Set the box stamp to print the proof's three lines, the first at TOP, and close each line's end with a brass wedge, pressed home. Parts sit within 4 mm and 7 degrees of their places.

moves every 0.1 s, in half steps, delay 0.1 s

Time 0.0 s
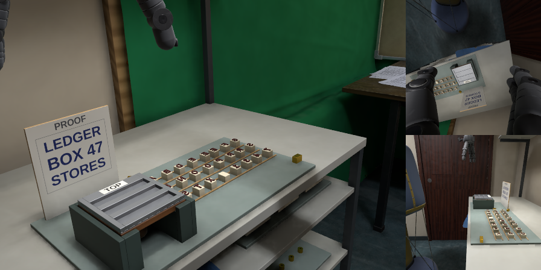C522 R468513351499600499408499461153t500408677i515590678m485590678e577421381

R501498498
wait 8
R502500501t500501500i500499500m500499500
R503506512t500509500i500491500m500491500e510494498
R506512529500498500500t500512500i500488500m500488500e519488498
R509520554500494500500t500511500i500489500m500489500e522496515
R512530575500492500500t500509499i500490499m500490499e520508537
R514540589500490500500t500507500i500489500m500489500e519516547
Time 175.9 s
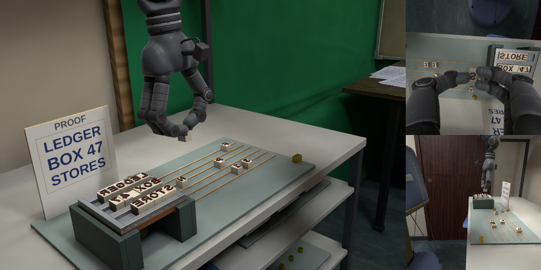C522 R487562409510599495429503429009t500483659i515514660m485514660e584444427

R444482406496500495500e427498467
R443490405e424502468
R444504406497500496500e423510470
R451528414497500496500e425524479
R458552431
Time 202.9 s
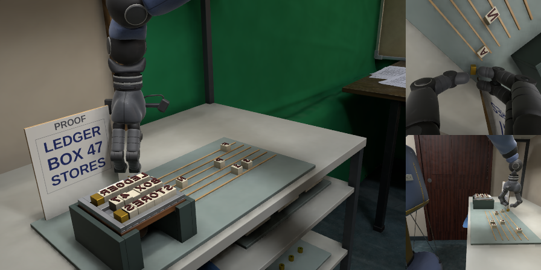C522 R456595439492599492500492400014t500481659i515517660m485517660e566466435

hold
hold
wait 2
R499508497500498500500
R497518496500496500500e492530511
R497518496e496536516
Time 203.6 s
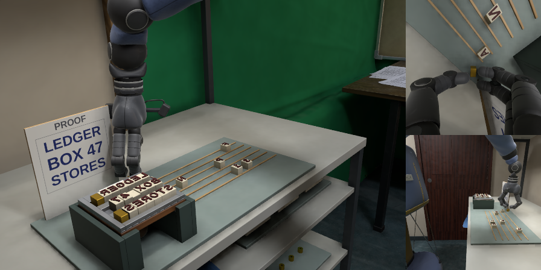C522 R456596439492599493500493400014t500481659i515517660m485517660e566467436

R499510497e501530514
Re498520508
R500500496
hold
hold
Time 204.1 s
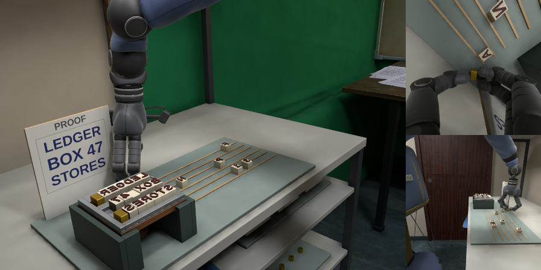C522 R456599439492599492502493400014t500481659i515517660m485517660e566473438

R499498497501498498500t500506500i500495500m500495500
R502498496501496498500
Rt500506500i500495500m500495500
Rt500500499i500499500m500499500
R499498497t500501498i500498499m500498498
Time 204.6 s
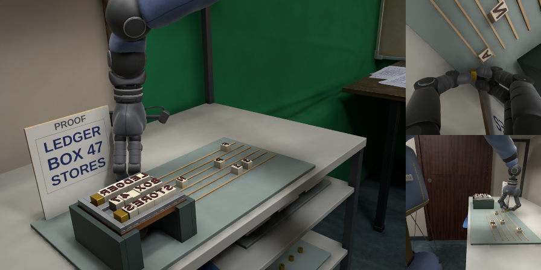C522 R456599439492599493503493400007t500485659i515514661m485514661e565472438

Rt500503497i500497498m500496497
Rt500503498i500498498m500497498
hold
Ri500497498
Rt500504499m500496498
R499494497t500504498
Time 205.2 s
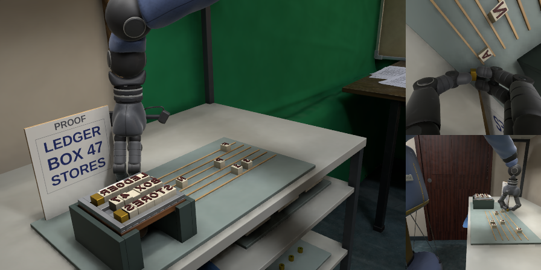C522 R456600439493599493503493400007t500485658i515514660m485514660e565472438

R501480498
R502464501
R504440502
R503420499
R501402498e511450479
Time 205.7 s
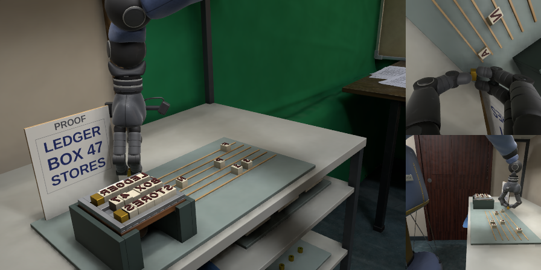C522 R456591440492599493503493400006t500485658i515514660m485514661e568466436

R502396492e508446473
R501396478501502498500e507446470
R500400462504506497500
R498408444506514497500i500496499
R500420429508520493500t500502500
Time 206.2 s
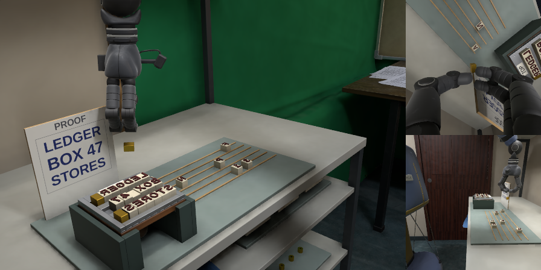C522 R457564434492600495500495400000t500489657i515512659m485511659e571451428

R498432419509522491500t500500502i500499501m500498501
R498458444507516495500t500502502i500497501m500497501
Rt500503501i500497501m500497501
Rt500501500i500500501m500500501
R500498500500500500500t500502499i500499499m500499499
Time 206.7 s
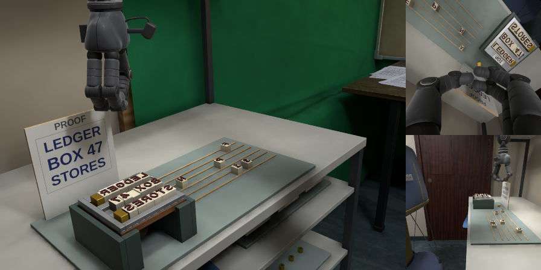C522 R457553422496600501487501401000t500491658i515509660m485508660e569445422

R498490495t500499499i500501499m500501499
R496484491t500493500i500506500m500507500
R488498489499504502500t500487501i500511501m500512501
R477526488500508504500t500488501i500512501m500512501
R467558485501518507500
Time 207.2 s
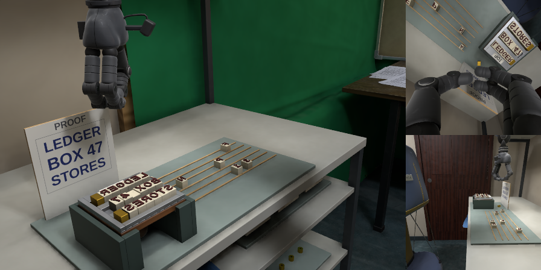C522 R455553421495600501485500401010t500483658i515515660m485515660e568446423

R462580482500526509500i500504500
R463592480500532512500e475568537
R469598481501534514500t500499500e482570538
R480600482502532513500e486572538
R491604488501526510500e485574535
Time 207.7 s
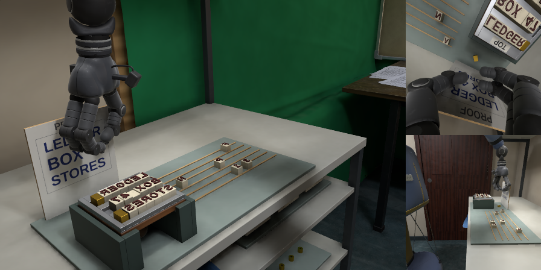C522 R446573417488599503463498407021t500478658i515521660m485521660e562459429

R496598495501514507500e486566529
R496584500e486556522
R496560500501502503500e488542514
R496540498
R499522497
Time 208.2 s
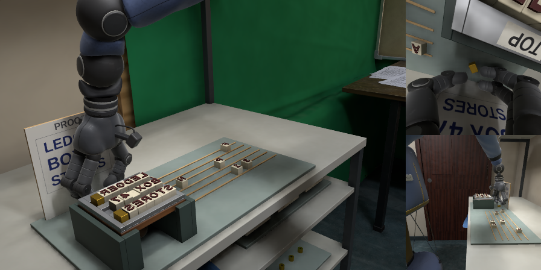C522 R444598417483598506451496413021t500477658i515521660m485521660e557475435

hold
R501498498
hold
Rt500502500i500498500m500498500
Rt500505500i500495500m500495500
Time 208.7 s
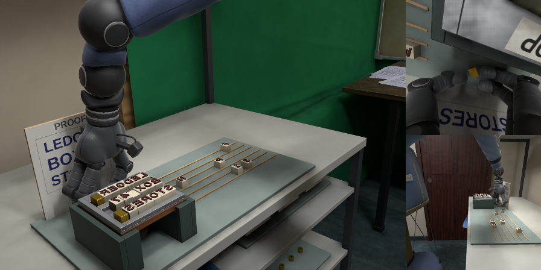C522 R444600417483598506451496413021t500477658i515521660m485521660e558476436

R501496498m500495500
Rt500504500i500495500m500495500
Rt500503500i500495500m500495500
Rt500503500i500495500m500495500
Rt500498500i500499500m500495500
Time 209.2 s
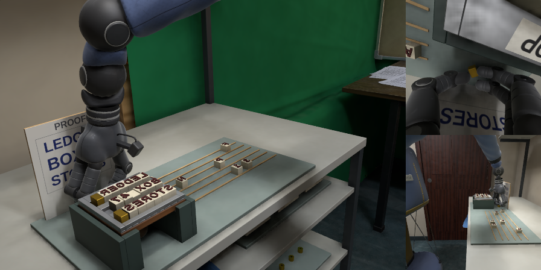C522 R444600417483598506451496413010t500483659i515515660m485514660e558476436

Rm500495500
Ri500500499m500495500
Rt500503499i500498499m500500499
Rt500502500i500499500m500499500
Rt500506500i500495500m500498500
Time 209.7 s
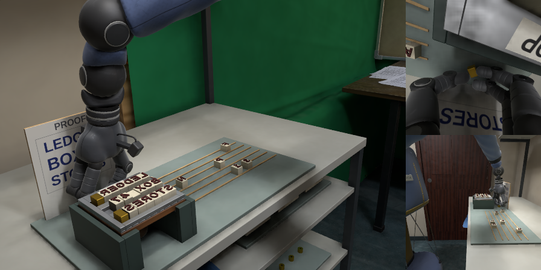C522 R444600417483598506451496413007t500482658i515514660m485509660e558476436

Rt500501500i500499500m500499500
Rt500503498i500497498m500498499
R501492498
R503478499t500504498i500496498m500497499
R510466508i500495498
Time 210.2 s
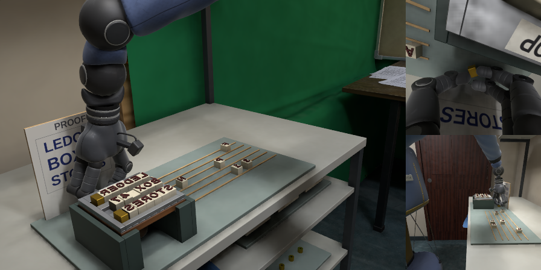C522 R444598417483598506451496413005t500483659i515515661m485507659e559475436

R521458520
R537462536e545482513
R550472550e558484518
R562480557e567492523
R570486556e572498526
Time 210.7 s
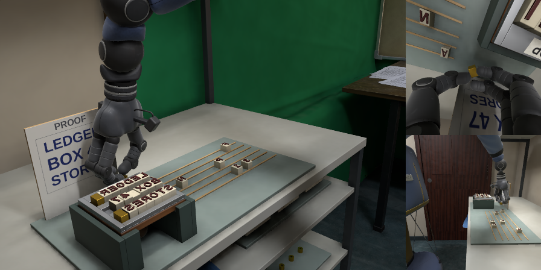C522 R453591426482598506451496413004t500484659i515515661m485505659e568470438

R574488552e577500526
R579490543e579500523
R585494528e580502521
R590496510e583500518
R588498489e579498514
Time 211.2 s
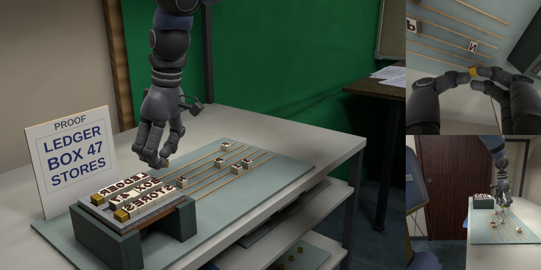C522 R475589438482598506451496413004t500484659i515515661m485505659e590469444

R583500468e569502511
R577502451e561502508
R570504443e552502505
R558504443e539502503
R549506447e530504503
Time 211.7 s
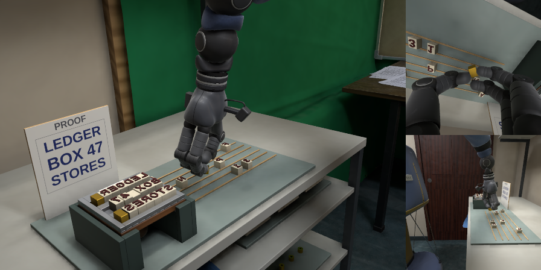C522 R496590428482598506451497413004t500484659i515515661m485505659e609468446

R538506455e523504504
R533506461e519506503
R523506471e513508505
R516508479e507508504
R507506488
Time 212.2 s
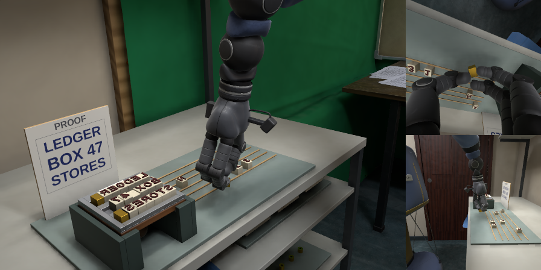C522 R505592419482598506451497413004t500484659i515515661m485505659e614468447

hold
Rt500503499i500494496
hold
hold
hold
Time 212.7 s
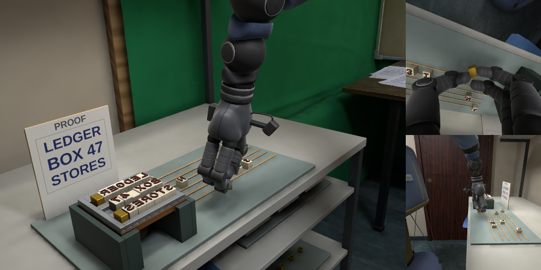C522 R505593418483598506451497413004t500483659i515514660m485505659e614468447

hold
R500496496
hold
hold
R499510497
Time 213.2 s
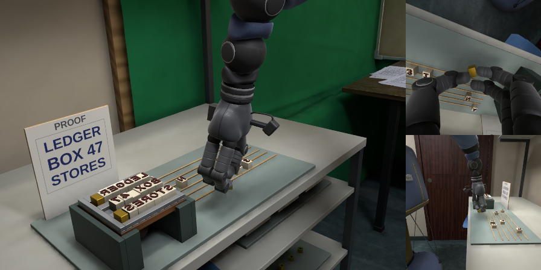C522 R505593418483598506451497413004t500483660i515514660m485505659e614468447

R499524497
R501528498
R501522498
R499512497
R500506496
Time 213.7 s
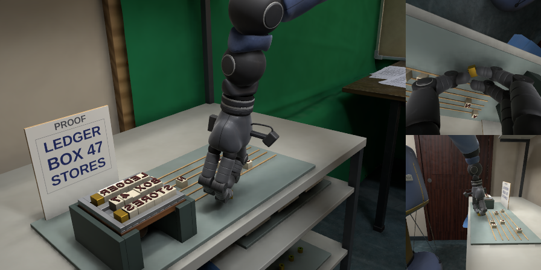C522 R505599418483598506451497413004t500483660i515514660m485505659e613472449

hold
Ri500495498
hold
R499498497
Rt500503498i500496498
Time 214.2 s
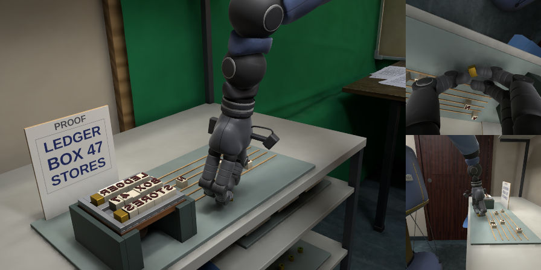C522 R506600418483598506451497413004t500483660i515514661m485505659e613473449

Rt500501499i500499499
Rt500499500i500501500m500501500
Rt500497500i500502500m500503500
Rt500496500i500504500m500504500
Rt500492500i500509500m500515501
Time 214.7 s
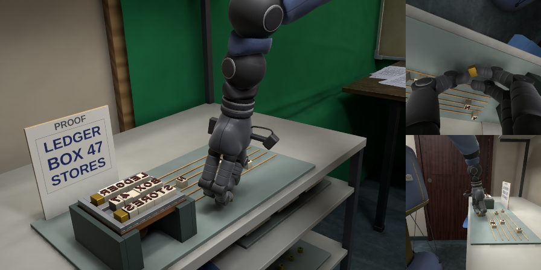C522 R505600417483598506451497413008t500481659i515516661m485507659e612473449

Rt500495499i500506499m500515501
hold
hold
Rt500501500
hold
R502488496
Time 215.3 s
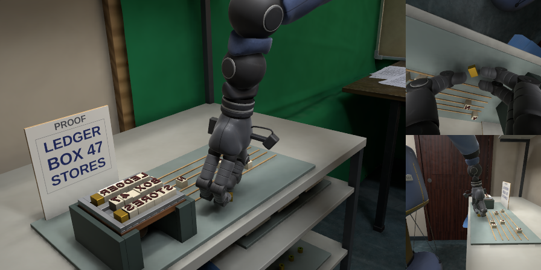C522 R505600417483598506451497413023t500476659i515522660m485521660e612473449

R503482495500502500500
R502484492499514497500e496488495
R500492491498528495500e481486494
R499494493498536495500
R501496494498538495500
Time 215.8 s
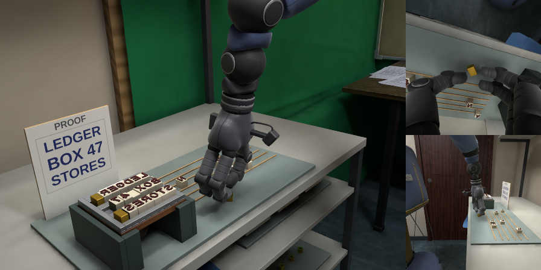C522 R506597417485599507442497418023t500477659i515522660m485522660e611470447

R501496494496536495500
R501498494496536495500
R501498494496536495500
R499498493496536495500e482502499
R500498496496536495500
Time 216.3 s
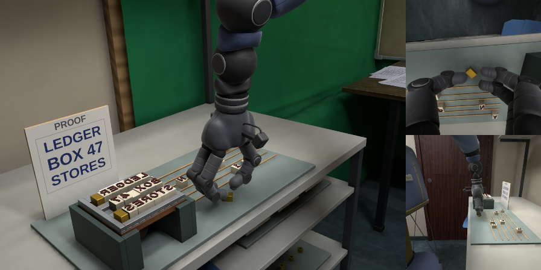C522 R507597415492599507416497445023t500477659i515522660m485522660e605470447

R500498496496536495500
R501498494496536495500
R501498494495536497500e495506502
R501498494496534498500
R501498494496534498500
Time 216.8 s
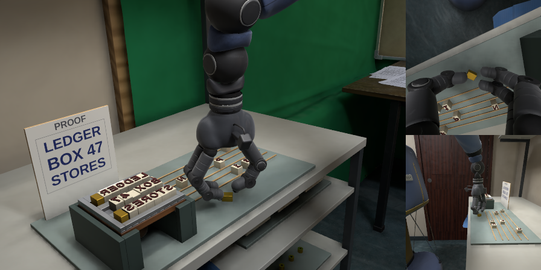C522 R507598415497600503403498476023t500477659i515522660m485522660e602470447

R501498494494534499500
R501502494494530499500
R503510495498518499500
R501516494
R500510496500500500500
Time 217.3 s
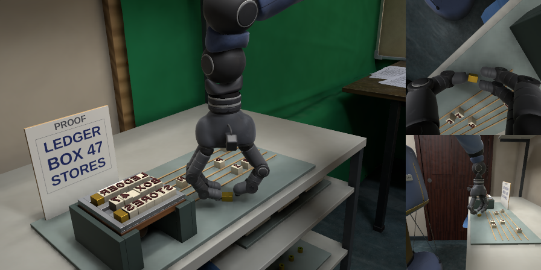C522 R507599414499600500400499500023t500477659i515522660m485522660e603473448

hold
hold
hold
R499498497500504500500t500505500i500496500m500495500
R498498499500508500500
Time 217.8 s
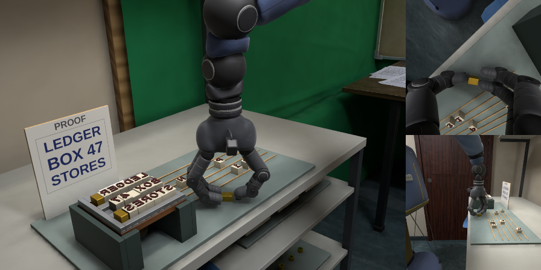C522 R508600414499600500400499500023t500477659i515522660m485522660e602474449

Rt500505500i500496500
Rt500503500i500496500m500496500
R499498497t500499499i500501500m500499500
Rt500500499i500500499m500498499
Rt500501498i500500499m500498498
Rt500503499i500498500m500497499
Ri500498500
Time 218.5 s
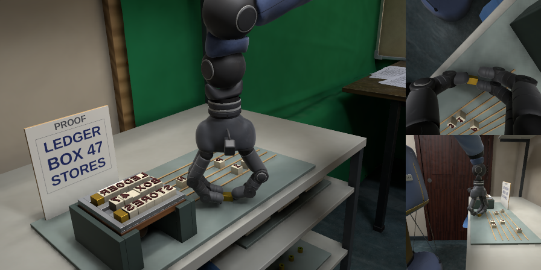C522 R507600414499600500400499503015t500481658i515517659m485518660e602475449

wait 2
R499494497i500499500m500496499
R499490497
R499478497e507486495
R499468497
R499466497
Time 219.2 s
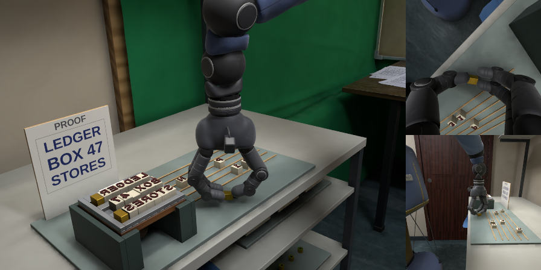C522 R507599414499600500400499503013t500481659i515515659m485518661e603473448

R501476498
R499486497
hold
hold
hold
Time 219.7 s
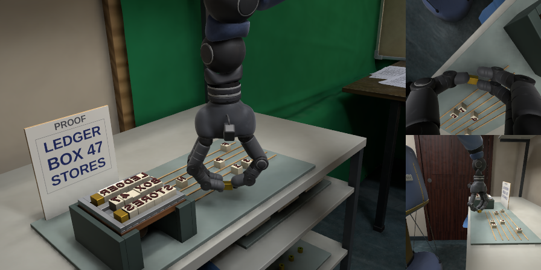C522 R507594414499600500400499503013t500481659i515515659m485518661e604470447

R501514498
R501530498
R499530497
R499518497497500501500
R501504498486500504500
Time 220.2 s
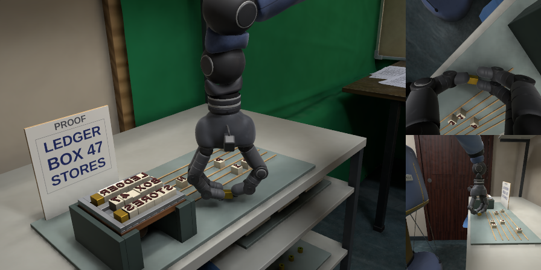C522 R507600414499600499400499503013t500481659i515515659m485518661e603475449

R503496504472500505500e555532516
R502492508465500506500t500503499i500499500m500495498
R501492507463500505500
R499494506462500507500
R499494506464500508500
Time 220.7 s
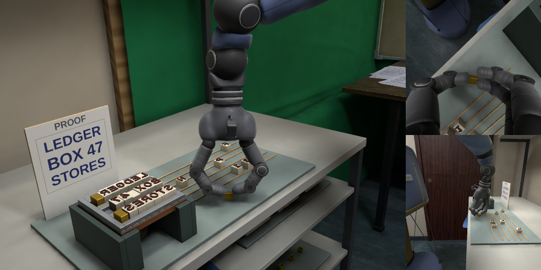C522 R507598415494595470400495504013t500481659i515515659m485518661e617484453

R502494505464500508500
R502494505465500506500
R501498507463500505500
R499498506463500505500
R499498506462500507500e513546509
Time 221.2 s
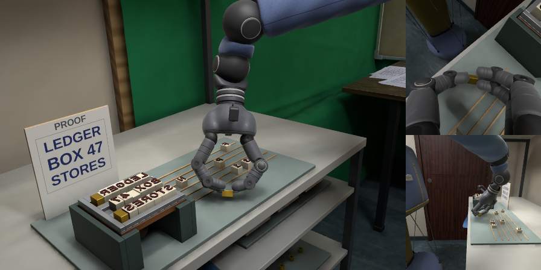C522 R508598417490582443400492506013t500481659i515515659m485518661e624494456

R502500505465500506500
R501500507468500505500
R502500505475500504500
R500500504485500503500
R501500503
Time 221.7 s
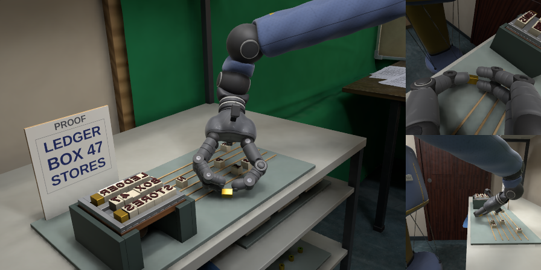C522 R508597419487562422401489508013t500481659i515515659m485518661e627506458

R500500500
R500500500
R500500500
R501500503
hold
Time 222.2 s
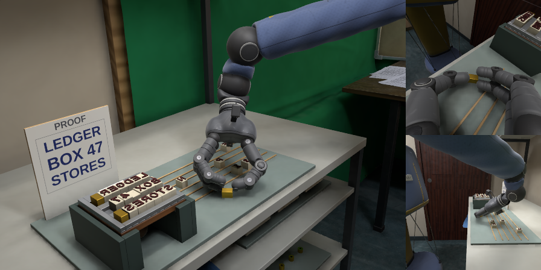C522 R508598420487561422401489508013t500481659i515515659m485518661e626506458

R500498500
R500498500
hold
hold
hold
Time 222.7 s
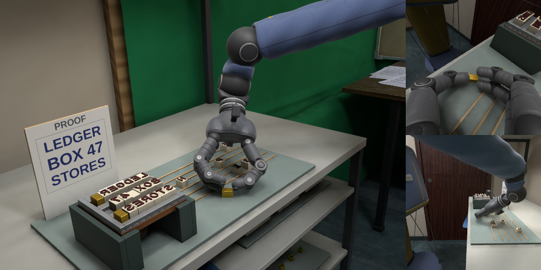C522 R508598420487561422401489508013t500481659i515515659m485518661e626506458

Rt500502499m500497498
Rt500499500m500499500
Rt500498500i500502500m500502500
Rt500497500i500503500m500503500
Rt500496500i500506500m500505500
Ri500505501
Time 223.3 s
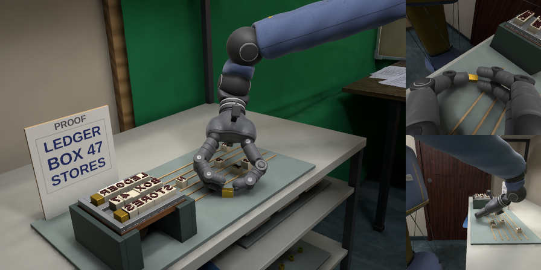C522 R508598421487561422401489508017t500479659i515516659m485519661e626506458

Ri500504501
Rt500500499m500501499
Rm500500499
Ri500501500
R499492497
R499482497504500500500
R500478496514500499500
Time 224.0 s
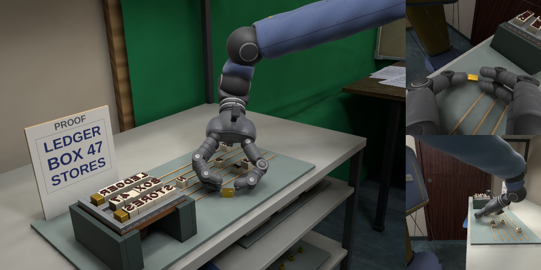C522 R508597421487562422401489508023t500477658i515521660m485522660e627505458

R501480494525502496500
R501484494533502493500
R498486495535502494500e491446488
R498488495535502494500
R500490496536502492500
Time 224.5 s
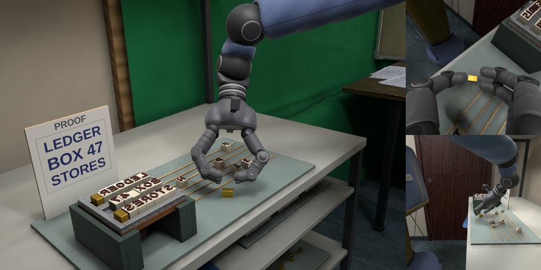C522 R508594420488579440401491507023t500477658i515522660m485522660e626493456

R500490496536502492500
R498490495534500491500
R499492493533500493500
R499492493535502494500
R501490494535502494500
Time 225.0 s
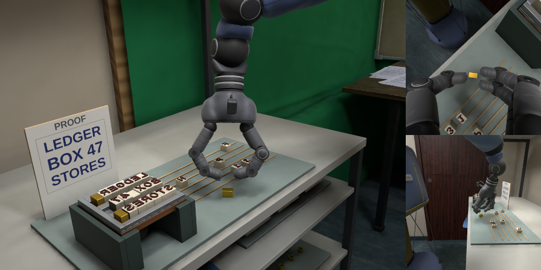C522 R508593420493594468400495507023t500477658i515522660m485522660e620481452

R500488496536502492500e458450481
R498490495533502493500e452450479
R498488495532502495500
R499490497523502495500
R501492498511500497500
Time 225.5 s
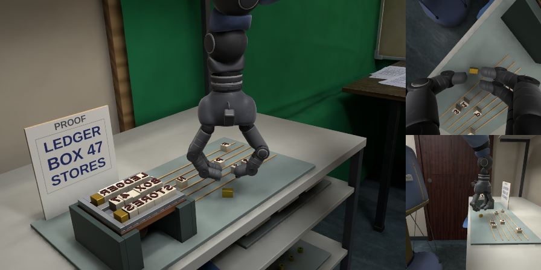C522 R508591420498600497400498508023t500477658i515522660m485522660e609469447

hold
hold
hold
hold
R499492497t500504500i500496500m500496500
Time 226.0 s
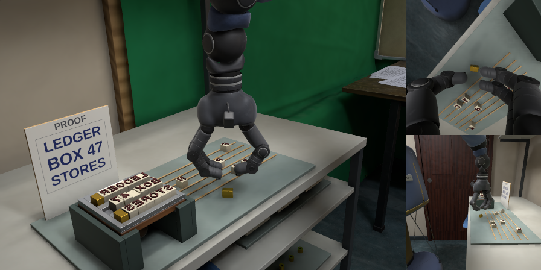C522 R508590420499600500400499508023t500477658i515522660m485522660e608469447

R499488497500498500500t500501500i500499500m500499500
R499496497500492500500t500503499i500498499m500498499
R500506496500484500500t500499500i500500501m500499500
R500508496500476500500t500501500i500498500m500498500
R499504497500468500500t500502501m500497501
